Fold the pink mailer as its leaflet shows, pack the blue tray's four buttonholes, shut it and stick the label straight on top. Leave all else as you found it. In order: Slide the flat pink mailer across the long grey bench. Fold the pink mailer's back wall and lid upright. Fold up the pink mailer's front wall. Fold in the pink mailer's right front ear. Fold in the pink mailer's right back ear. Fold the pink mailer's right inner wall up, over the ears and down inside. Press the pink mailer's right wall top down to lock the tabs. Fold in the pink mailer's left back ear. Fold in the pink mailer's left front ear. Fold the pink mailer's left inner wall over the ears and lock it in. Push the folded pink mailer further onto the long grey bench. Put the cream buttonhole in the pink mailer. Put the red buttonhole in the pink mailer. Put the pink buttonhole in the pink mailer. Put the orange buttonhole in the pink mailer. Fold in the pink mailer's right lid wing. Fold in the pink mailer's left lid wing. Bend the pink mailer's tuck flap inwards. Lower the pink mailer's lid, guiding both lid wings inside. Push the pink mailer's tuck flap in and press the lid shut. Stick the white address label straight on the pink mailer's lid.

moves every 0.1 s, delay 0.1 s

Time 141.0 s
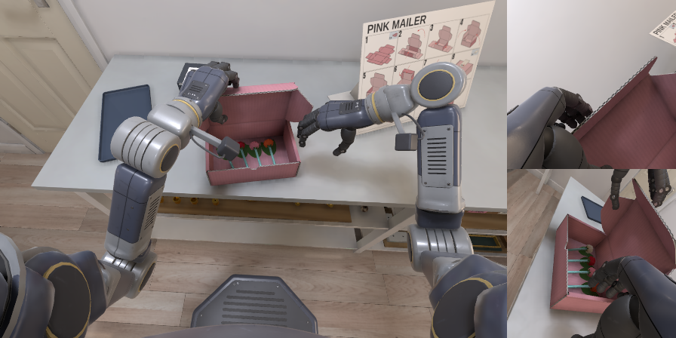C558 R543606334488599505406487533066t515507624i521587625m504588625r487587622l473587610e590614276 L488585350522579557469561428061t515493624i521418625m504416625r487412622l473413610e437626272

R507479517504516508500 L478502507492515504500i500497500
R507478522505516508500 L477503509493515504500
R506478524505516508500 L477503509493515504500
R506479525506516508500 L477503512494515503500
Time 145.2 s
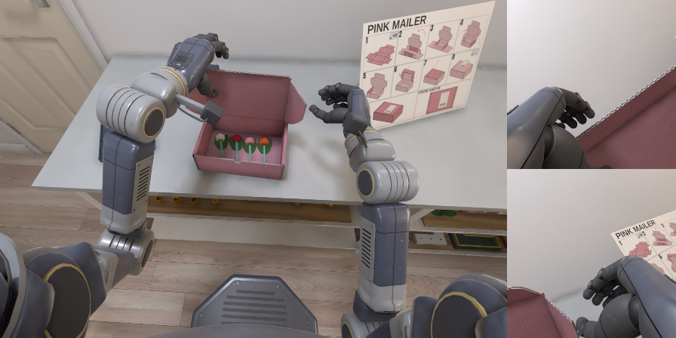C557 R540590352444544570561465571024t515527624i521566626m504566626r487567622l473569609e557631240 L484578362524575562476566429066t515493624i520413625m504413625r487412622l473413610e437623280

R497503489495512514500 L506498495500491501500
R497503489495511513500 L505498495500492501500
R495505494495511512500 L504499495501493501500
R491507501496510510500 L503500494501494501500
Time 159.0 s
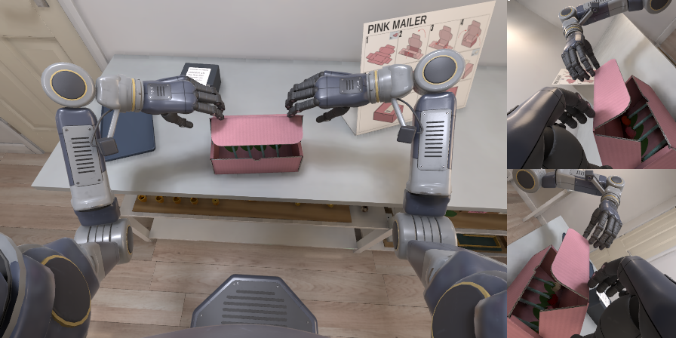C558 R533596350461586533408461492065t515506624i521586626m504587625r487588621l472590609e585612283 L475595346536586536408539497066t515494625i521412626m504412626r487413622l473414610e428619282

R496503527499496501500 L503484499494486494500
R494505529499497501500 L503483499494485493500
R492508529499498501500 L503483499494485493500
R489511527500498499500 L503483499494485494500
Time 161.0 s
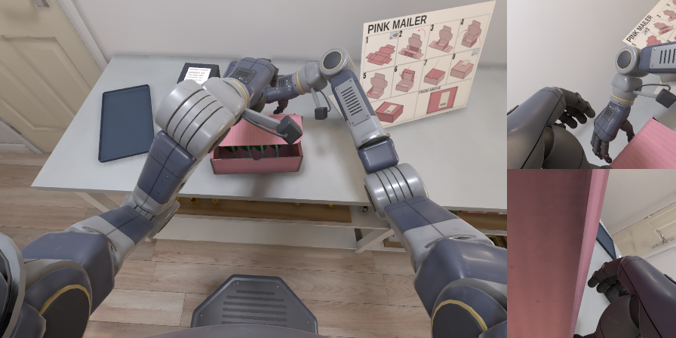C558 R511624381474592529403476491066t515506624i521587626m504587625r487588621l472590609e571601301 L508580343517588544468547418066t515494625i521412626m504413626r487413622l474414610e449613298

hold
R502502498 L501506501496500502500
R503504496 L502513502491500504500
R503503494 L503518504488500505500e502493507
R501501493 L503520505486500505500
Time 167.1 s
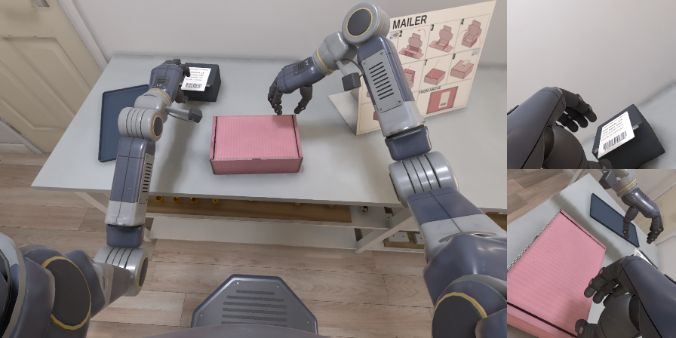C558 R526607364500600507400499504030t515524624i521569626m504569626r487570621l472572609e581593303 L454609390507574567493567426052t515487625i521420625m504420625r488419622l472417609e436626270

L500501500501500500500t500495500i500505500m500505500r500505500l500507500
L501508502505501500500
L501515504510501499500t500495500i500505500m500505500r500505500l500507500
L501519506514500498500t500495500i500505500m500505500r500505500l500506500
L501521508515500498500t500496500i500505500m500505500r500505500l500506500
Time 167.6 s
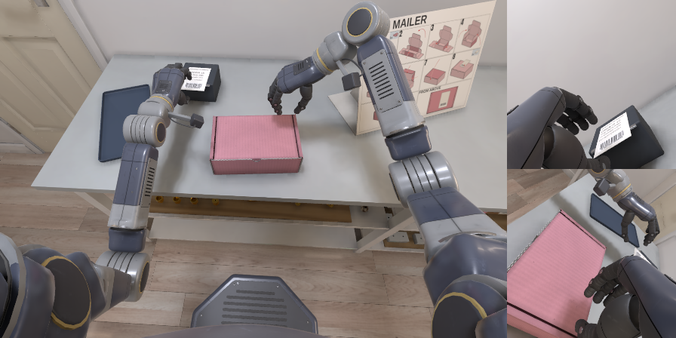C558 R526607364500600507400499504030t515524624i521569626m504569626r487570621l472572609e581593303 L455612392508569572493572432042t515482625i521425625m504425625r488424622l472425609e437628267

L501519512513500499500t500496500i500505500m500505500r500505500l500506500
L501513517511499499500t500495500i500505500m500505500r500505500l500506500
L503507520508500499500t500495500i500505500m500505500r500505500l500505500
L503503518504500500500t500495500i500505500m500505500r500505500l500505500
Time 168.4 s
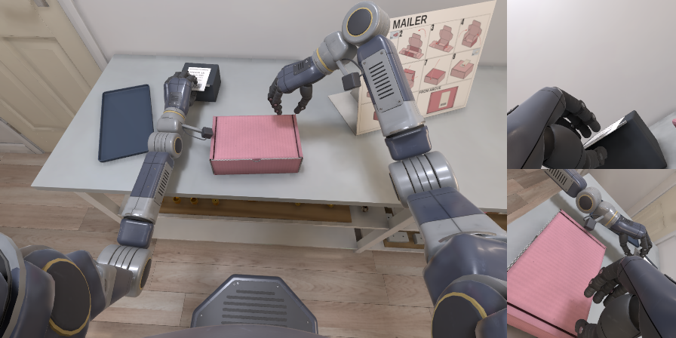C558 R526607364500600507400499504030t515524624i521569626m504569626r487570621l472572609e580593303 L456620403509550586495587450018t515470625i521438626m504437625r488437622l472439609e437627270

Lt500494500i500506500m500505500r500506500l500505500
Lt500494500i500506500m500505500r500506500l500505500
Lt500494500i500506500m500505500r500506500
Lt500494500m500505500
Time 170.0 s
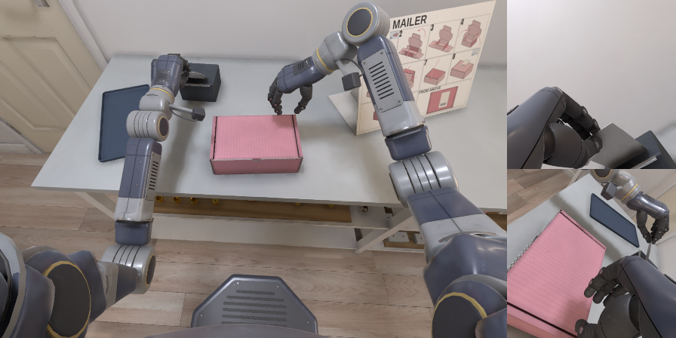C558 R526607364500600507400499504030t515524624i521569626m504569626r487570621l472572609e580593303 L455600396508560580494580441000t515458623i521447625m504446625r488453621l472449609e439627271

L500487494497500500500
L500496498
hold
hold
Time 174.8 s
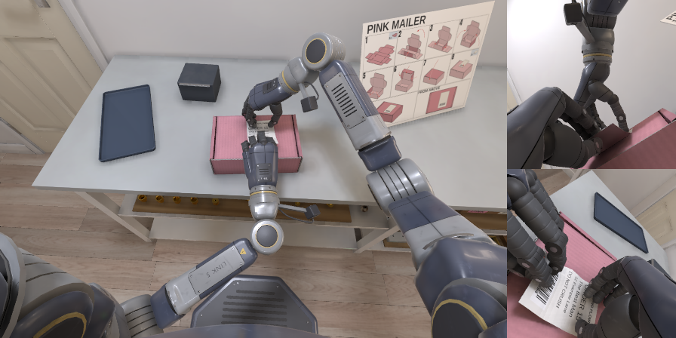C557 R509618363499600508400499504030t515524624i521569625m504569626r487570621l472572609e572599303 L510615344494547588501588453000t515458624i521447626m504447625r487453621l472449609e446631246

R500509499499500500500 L499495505483501499500t500503500i500497500m500497500r500497500l500497500
L499495506482501498500t500504500i500496500m500496501r500496500l500495500
L499495505482500498500t500509500i500490500m500492500r499487501l499490500
L500495505481501499500t500510501i500492500r500490500l500490500
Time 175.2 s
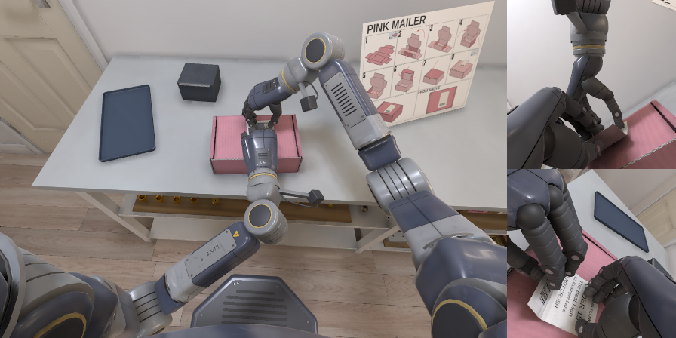C557 R509618363500600507400500504029t515525624i521569625m504569626r487570621l472572609e572598303 L510614345496567574502574433004t515462624i521444626m504443625r488449621l472445609e449631252

L500496504482501499500t500509501m500495501r500491500e510496531
L500497499487501499500t500506500m500498501r500495500l501495500
Rt500499501 L500497495492500499500t500504500r500496501
L501497492495500499500
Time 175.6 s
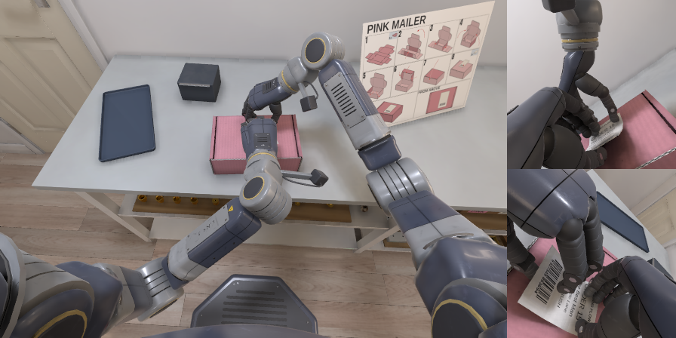C557 R509618363500600507400500504029t515525624i521569625m504569626r487570621l472572609e572598303 L510613345498582557502557418020t515471624i521437626m504437625r488438621l473435609e453630263

L501495488496501499500t499502500
Rt499499500i499501501 L500495488497500500500t500497500
L500496489497500500500
L501495488497500500500t500497500
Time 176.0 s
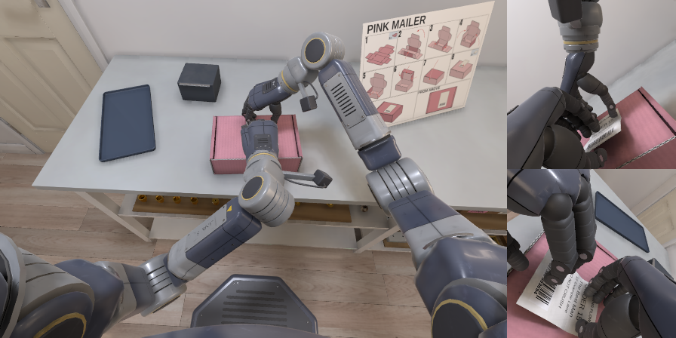C557 R509618363500600507400500504030t514524625i521569625m504569626r487570621l472572609e572598303 L510611341498585552502552415020t515472624i521437626m504437625r488436622l473434609e454630265

L501495489
Rt501499500 L500497493499500500500
Ri500502500
hold
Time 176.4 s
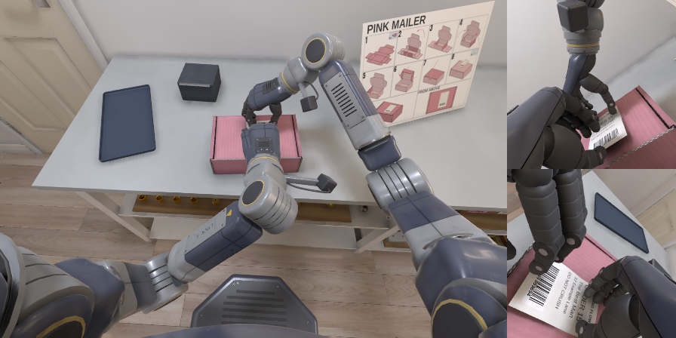C557 R509618363499600507400499504030t514524624i521568626m504569626r487570621l472572609e572599303 L511610337499586550502550414018t515470624i521437626m504437625r488436622l473434609e455629266

Rt501500500i500503500
hold
R501509500
Rt502500501i500502501 L500500501
hold
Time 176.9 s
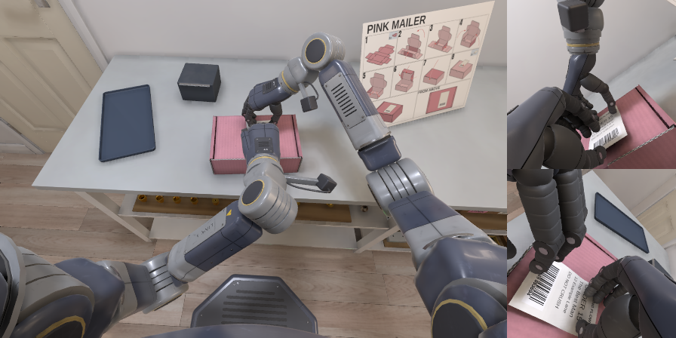C557 R509618363500600507400499504030t514524624i521569625m504569626r487570621l472572609e572599303 L511610337499586550502550414018t515470624i521437626m504437625r488436622l473434609e455629266

hold
L500500500
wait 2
R501498494 L484497499498503500500t500508500i500491500m500491500r500491500l500492500
R501489488t502499501 L468494497497507500500t500516500i500484500m500485500r500490500l500485500
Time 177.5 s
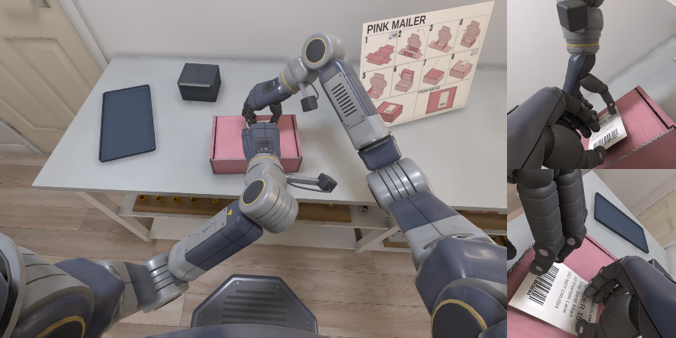C557 R509618363500600507400500504030t515525624i521570626m504569626r487570621l472572609e572599303 L510610337499587550501550413019t515470624i521436626m504436625r488436622l473434609e456629267

R500490482t501499500e508504494 L457490496497509500500m500486500r500489500l500486500
R500499479t499500500i500499500 L452489495496510500500r500491500
R501509485 L451490499495512501500
R501511492 L451491504494513502500
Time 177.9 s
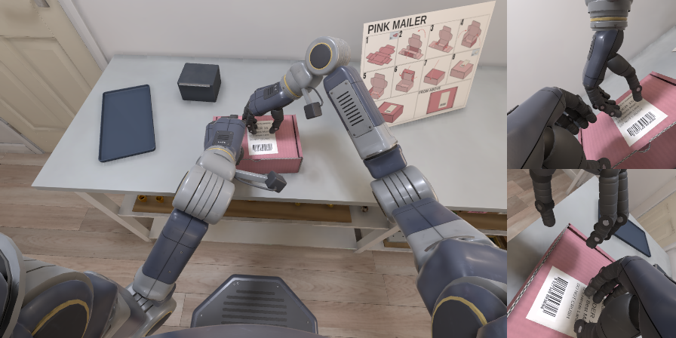C557 R510617355500600507400499504031t516524625i521571626m504569626r487570621l472572609e575601300 L492606335505590544489544411049t515485624i521421626m504421625r488422622l473418609e450631255

R500499491 L451492509494513502500
R500488486t500500499i500499499 L452493512494514502500
R501491481 L453494513493515502500
R501501480 L456493512494515502500
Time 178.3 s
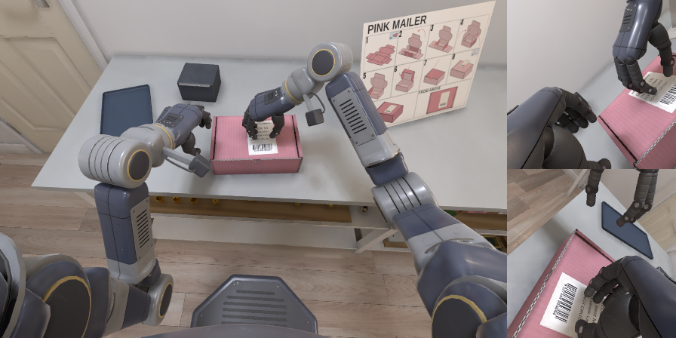C558 R510615350500600507400499504030t515524624i521569625m504569626r487570621l472572609e576603297 L470603339510594534470535411050t515486624i521421626m504421625r488420622l473418609e449631259

R500510486 L462494510495512502500
R500511493 L471495508496509501500
R501495498 L485497504497505501500
R505477499500501500500 L496499500
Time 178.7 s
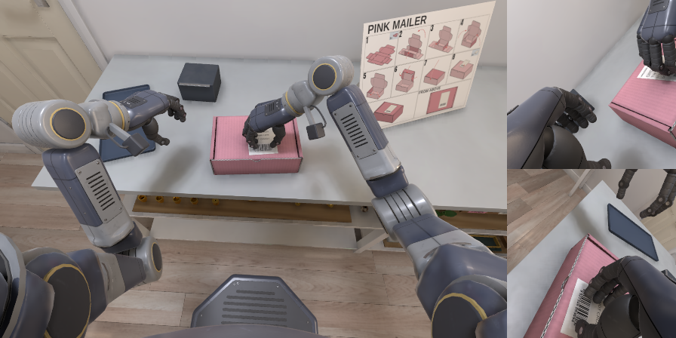C558 R510618345500600507400499504030t515524624i521569625m504569626r487570621l472572609e577608293 L455601344513596525455528415050t515486624i521421626m504421625r488420622l473418609e442626274

R519474499499504501500 L500500499500500500500
R535479500499506502500
R543485500499507503500e521499491
R546488500498508503500
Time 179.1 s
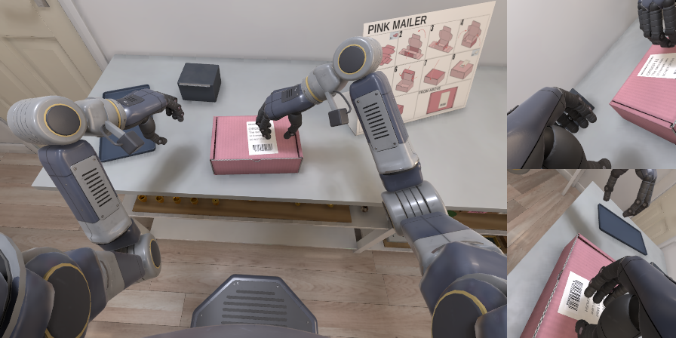C558 R520609346498600506401497511030t515524624i521569625m504569626r487570621l472572609e580605294 L455601344513596524454528416050t515486624i521421626m504421625r488420622l473418609e441626275

R547490500498508503500
R546490501498508502500
R545490500498508502500
R544491500499507502500e525492488
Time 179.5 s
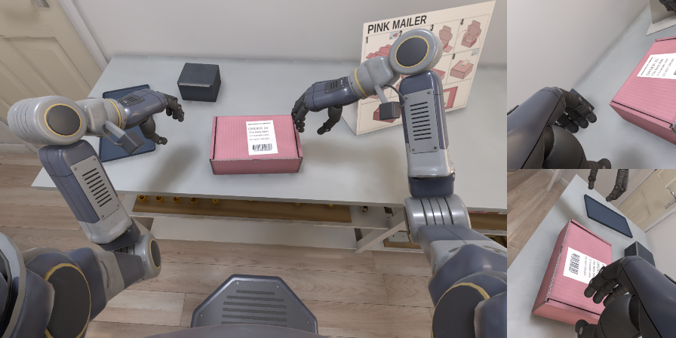C558 R540604346494600504403494523030t515524624i521569625m504569626r487570621l472572609e589605289 L455601344513596524454528416050t515486624i521421626m504421625r488420622l473418609e441626275

R537492500499506502500e526490489
R528494500499505501500e519491492
R515497499499503501500e510495496
hold
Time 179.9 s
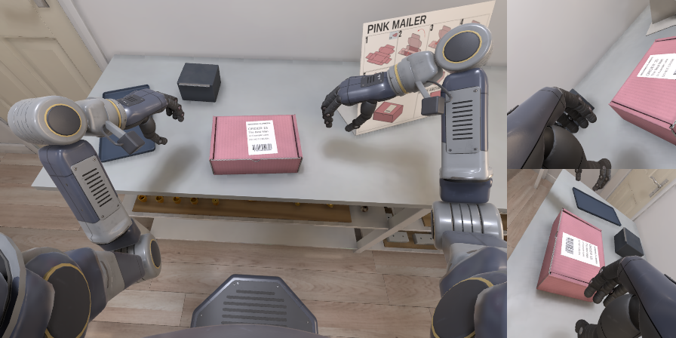C558 R555601346492600503405491531030t515524624i521569625m504569626r487570621l472572609e598603284 L455601344513596524454528416050t515486624i521421626m504421625r488420622l473418609e441626275

hold
hold
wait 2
L500500498
hold
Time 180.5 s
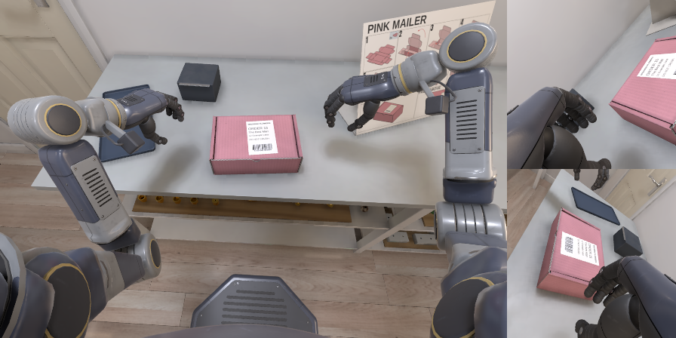C558 R555601346491600503406491532030t515524624i521569625m504569626r487570621l472572609e599602284 L455601344513596524454528416050t515486624i521421626m504421625r488420622l473418609e441626275

hold
R500499499
hold
hold
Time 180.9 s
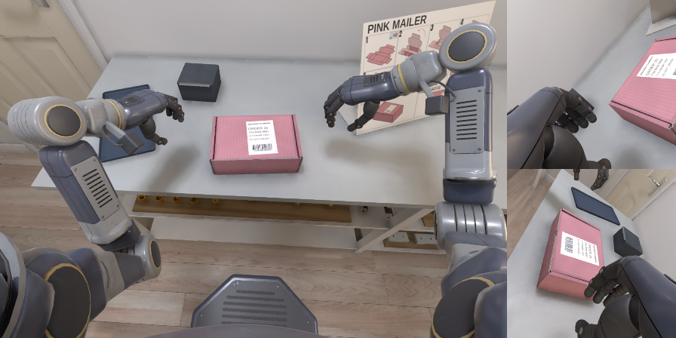C558 R555601346491600503406491532030t515524624i521569625m504569626r487570621l472572609e599602284 L455601343513596524454528416050t515486624i521421626m504421625r488420622l473418609e441626275

L500499499
hold
hold
hold
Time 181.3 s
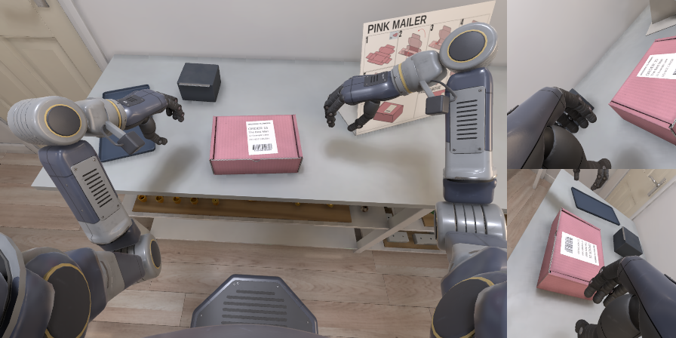C558 R555601346491600503406491532030t515524624i521569625m504569626r487570621l472572609e599602284 L455601343513596524454528416050t515486624i521421626m504421625r488420622l473418609e441626275

done
